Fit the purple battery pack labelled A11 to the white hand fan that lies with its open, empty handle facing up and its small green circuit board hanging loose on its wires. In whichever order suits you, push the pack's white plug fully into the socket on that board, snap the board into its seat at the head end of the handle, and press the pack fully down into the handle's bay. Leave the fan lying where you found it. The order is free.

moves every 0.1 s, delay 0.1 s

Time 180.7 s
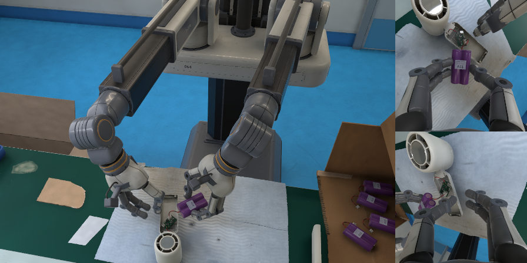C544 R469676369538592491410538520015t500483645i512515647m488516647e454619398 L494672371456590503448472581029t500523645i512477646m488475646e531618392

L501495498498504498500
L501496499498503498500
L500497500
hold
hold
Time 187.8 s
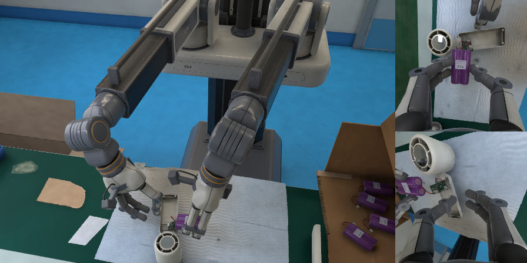C544 R469677368541591489411542518015t500483645i512515647m488516647e451621398 L493668357472596498515507599029t500523645i512478646m488475646e521611381

R496501495493497493500 L503501505497496488500
R496501495494497494500 L501501505497496489500
R497502496494498495500 L501501505497496489500
R499504496495499495500 L500501504498496490500
R500507496496499495500 L498501504498496492500
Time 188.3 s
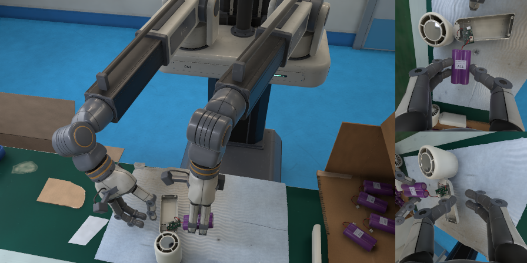C544 R467678364552583480416554507015t500483645i512515647m488516647e444626400 L497670359494599490509510599029t500523645i512478646m488475646e513610386

R500508496496499496500 L498501504499497493500
R501507497497499497500 L499500503499497494500
R503505498 L499499502499498496500
R504503499 L499499502499498497500
R503501500
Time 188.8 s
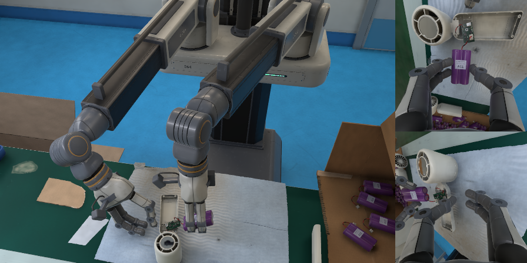C544 R467682362558578477420560503015t500483645i512515647m488516647e442631400 L496671360506599488505512599029t500523645i512478646m488475646e506611388

L500499501
Lt500488496i500505499m500510497
hold
hold
hold
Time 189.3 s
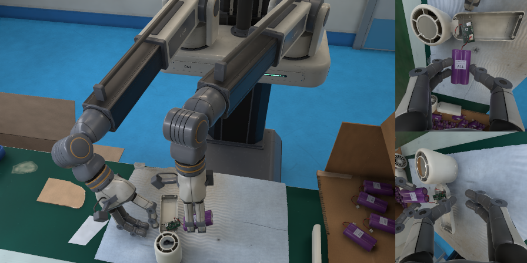C544 R468683362558578477420560503015t500483645i512515647m488516647e442632399 L496671360508599488504512599029t500523645i512478646m488475646e505612389

hold
L499499502500495500500
R501499500 L498500503499490500500
R501499499 L497500503499486500500
R501499499 L497500503499485500500
R501498499 L497500503499485499500
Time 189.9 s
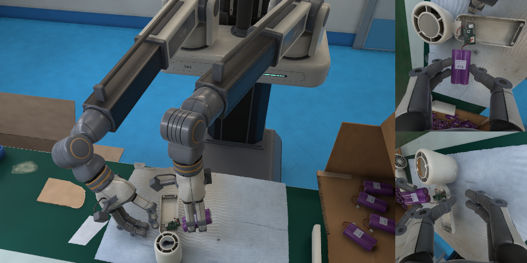C544 R468683362558578477420560503015t500483645i512515647m488516647e442632399 L495671361509599488492513599029t500523645i512477646m488475646e503612389

L498500503499486499500
L497500501499489500500
L496500500499492500500
L496499500
L497498499500498500500
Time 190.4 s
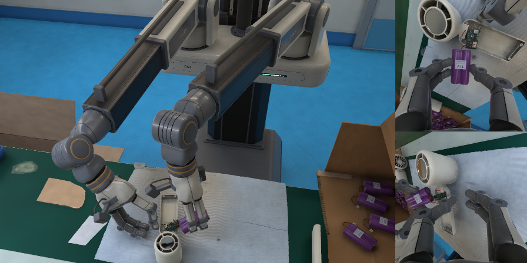C544 R468683361558578477420560503015t500483645i512515647m488516647e442632399 L493672361513599489470515594029t500523645i512478646m488475646e500613389

L498498499
L498498499
hold
hold
hold
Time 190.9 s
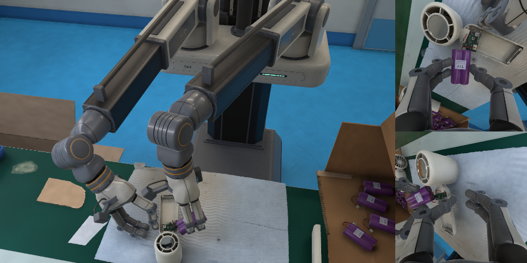C544 R468683361558578477420560503015t500483645i512515647m488516647e442632399 L492672361513599489468515594029t500523645i512477646m488475646e498613388

hold
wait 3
L499498500499501500500
L498498500498501500500
L497498500498501499500
L497498500498501499500
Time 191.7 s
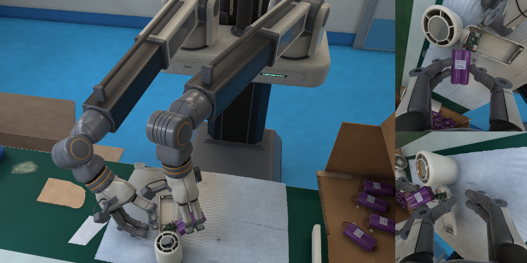C544 R468683361558578477420560503015t500484645i512515647m488516647e442632399 L491672360513598487469516594029t500523645i512477646m488475646e498613388

L497498499
Rt500499501 L498499499
Rt500498501
Lt500488496i500506499m500513497
hold
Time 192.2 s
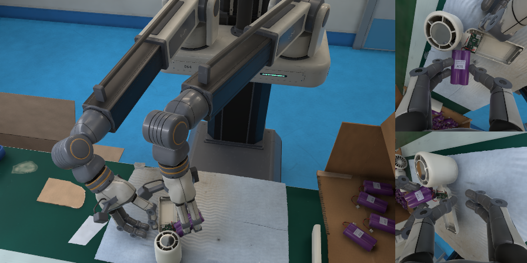C544 R468683361558578477420560503014t500485645i512515647m488516647e442632399 L490672360514598486470518594028t500522645i512478646m488474646e497613389

hold
Rt500497501
hold
hold
R498499500t500497501 L501498501499499501500
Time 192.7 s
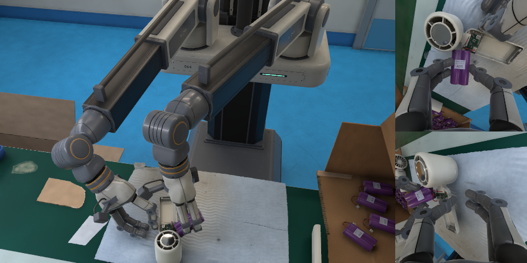C544 R468683361558578477420560503014t500484645i512515647m488516647e442632399 L490672360514598486470518594028t500522645i512479646m488474646e497613389

R496499500 L502497502499498502500
R494498501 L504497504498496504500
R494496501t500501500 L505496506496494507500
R494495501 L505497509494493509500
R495495501 L504497511493492510500
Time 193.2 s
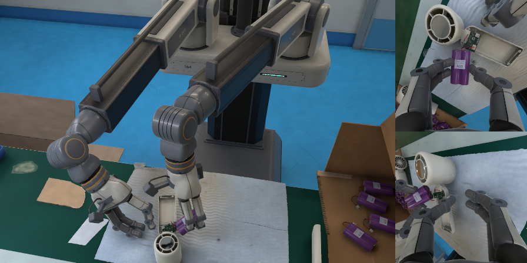C544 R465682361558578477420560503016t500482646i512515647m488516647e440632399 L492671361507598482462519591028t500522645i512479646m488475646e500613392

R496495501 L503498511492490511500
R496495500 L502499511492489510500
R497496500 L500500511493489509500
R497496501 L498500512494488508500
R497496501 L497500512494487507500
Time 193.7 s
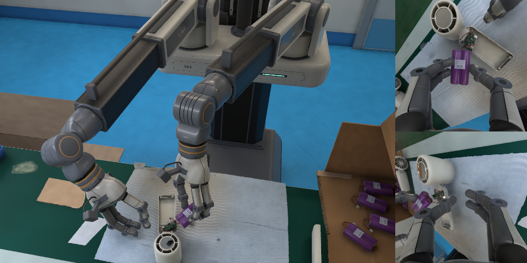C544 R463681361558578477420560503016t500483646i512515647m488516647e438630398 L492672366494595470443522579028t500522645i512479646m488475646e509614404

R497496500 L496500511494487506500
R498497500 L495500510495487505500
R499497501 L495500508495486504500
R499498501 L493500507495485503500
L492500506496485503500
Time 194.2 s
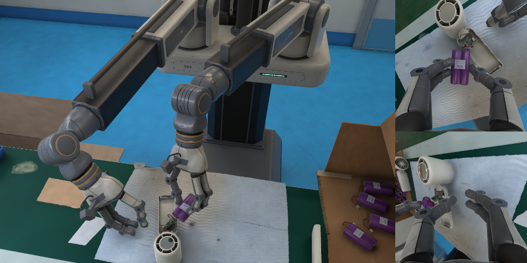C544 R462680361558578477420560503016t500483646i512515647m488516647e437630398 L489672371494591459423522560028t500522645i512479646m488475646e509617415

L492500506496485503500
L492500506496484502500
R501498501 L492500505497484501500
L491500504498484501500
L491499503499484501500
